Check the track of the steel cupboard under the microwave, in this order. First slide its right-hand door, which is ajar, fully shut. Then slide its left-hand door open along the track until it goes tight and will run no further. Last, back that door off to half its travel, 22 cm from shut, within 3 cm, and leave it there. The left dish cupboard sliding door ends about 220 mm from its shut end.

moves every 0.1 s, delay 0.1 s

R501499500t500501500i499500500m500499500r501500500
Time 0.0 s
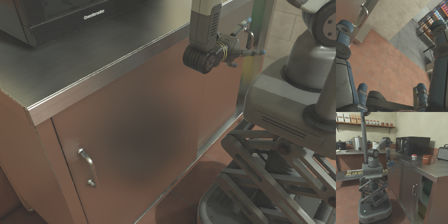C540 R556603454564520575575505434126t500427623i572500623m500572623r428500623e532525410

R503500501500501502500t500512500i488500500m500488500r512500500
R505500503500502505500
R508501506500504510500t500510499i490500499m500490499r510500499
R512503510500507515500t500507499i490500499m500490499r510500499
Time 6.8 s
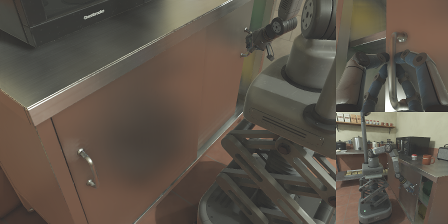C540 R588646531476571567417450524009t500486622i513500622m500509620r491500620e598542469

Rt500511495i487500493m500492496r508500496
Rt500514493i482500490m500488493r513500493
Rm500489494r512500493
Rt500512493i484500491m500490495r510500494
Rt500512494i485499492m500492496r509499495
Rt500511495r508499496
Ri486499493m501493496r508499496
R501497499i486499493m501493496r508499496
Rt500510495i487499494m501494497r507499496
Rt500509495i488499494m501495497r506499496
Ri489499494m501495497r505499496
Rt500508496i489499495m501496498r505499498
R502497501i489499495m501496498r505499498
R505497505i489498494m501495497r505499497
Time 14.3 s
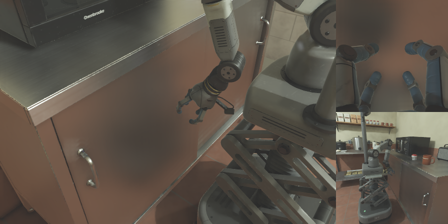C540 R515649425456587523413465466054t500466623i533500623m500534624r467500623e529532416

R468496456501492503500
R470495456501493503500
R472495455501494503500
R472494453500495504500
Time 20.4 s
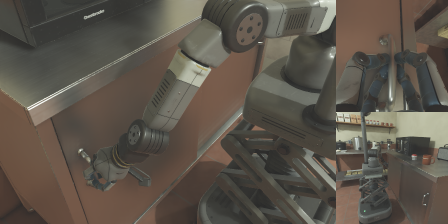C540 R453646362437576518429454447007t500487621i513500622m500508619r492500619e529551372

R507496506i475499483r516499489
R513496514i475499483r516499489
R520496522i475499483r515499489
R526496530i475498483r515498489
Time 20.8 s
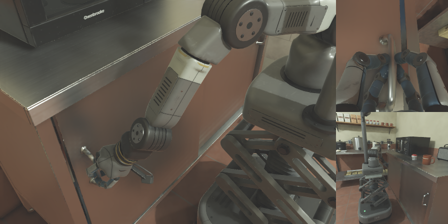C540 R455646365437576518429454447007t500488621i513500622m500508619r493500619e529549373

R530496536i475498484r515498490
R533496539i475498483m501485490r515498490
R534497540i475498483m501486490r514498490
R533497540i475498483m501486490r514498489
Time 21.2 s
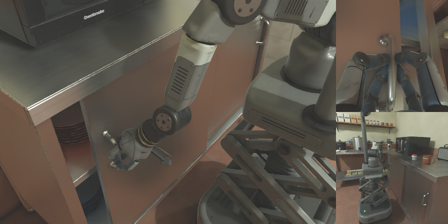C540 R468646379437576518429454447006t500488621i513500622m500507619r493500619e529540379

R534497540i475498484m501486491r514498490
R533497540t500514492i476498484m501486491r514498491
R533497540500500499500i476498484m501486491r514498491
R533497540i476498484m501486491r514497491
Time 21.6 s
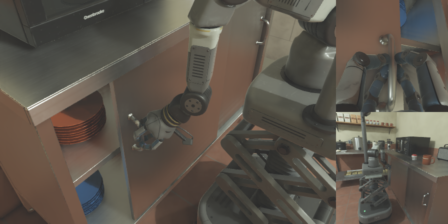C540 R482646396438576517429454447006t500488621i513500622m500507619r493500619e528535388

R533497540i476497484m501487491r513497490
R533497540t500513492i476497484m501487491r513497490
R533497541i476497484m501488491r513497491
R533497541501500499500i477497485m501488492r512497492
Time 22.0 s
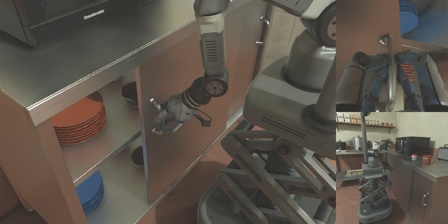C540 R496646413438577517429454447006t500488622i513500622m500507620r493500619e527534403

R533497541i477497485m501488492r512497492
R533497540i476497484m501488492r512497491
R533498540501501500500i476497484m502488492r513497491
R530498537i476497484m502488492r513497491
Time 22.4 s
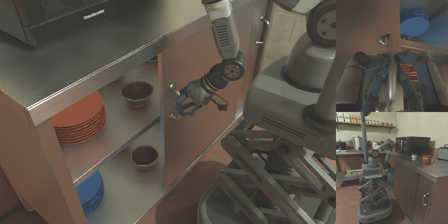C540 R511646430439578516428455447006t500488621i513500622m500507619r493500619e530535426

R526497532i476497484m502488492r513497491
R519497524t500511494i479497487m502491495r510496494
R514498516t500512493i477496485m502489493r512496492
R509498511t500513492i476496484m502488492r513496491
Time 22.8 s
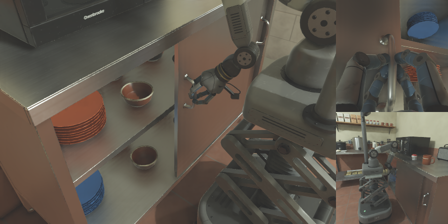C540 R522646443439577517428455447007t500487622i513500622m500508620r493500619e542536446

R506497508501500499500t500511493i479496486m502491494r510496493
R504497505t500512493i477496485m502489493r512496492
R505498506t500512493i475496484m502488492r512496492
Rt500513493i473496482m502486491r513496491
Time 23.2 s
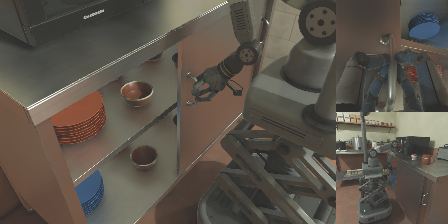C540 R524646446439578517428455447006t500488621i514500622m500508620r494500619e545536449

Rt500513492i475500484m500484488r515500489
Rt500512492r514500489
Rt500511493i476500485m500485489r513500490
hold
R503498502
R500498498
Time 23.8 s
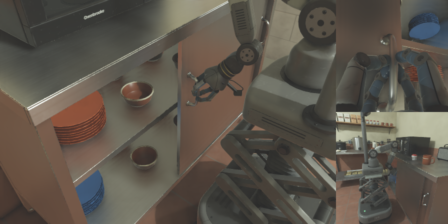C540 R524646446439578516428455447005t500490620i515500623m500508620r494500619e546536450

R493498489
R483498478
R475498467500500501500t500513492m500485489r514500490
R470497461t500514491i476500485m500484488r515500489
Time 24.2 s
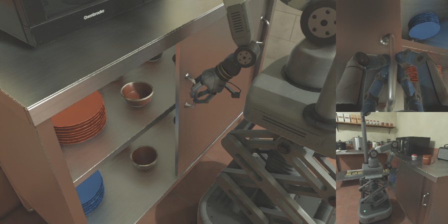C540 R520646442440578517427456447005t500489621i514500622m500507619r494500619e540535443

R468497458
R467497457500499501500
R467497457500499502500
R468497457t500514491i475500484m500483488
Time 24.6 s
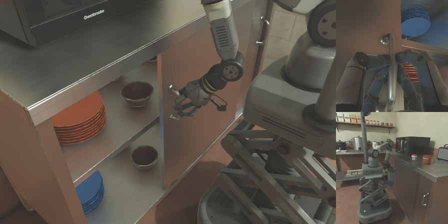C540 R506646425440578517428456447005t500489621i514500622m500507619r494500618e528534418

R470496459
R474496464
R480496471
R488496481500500501500
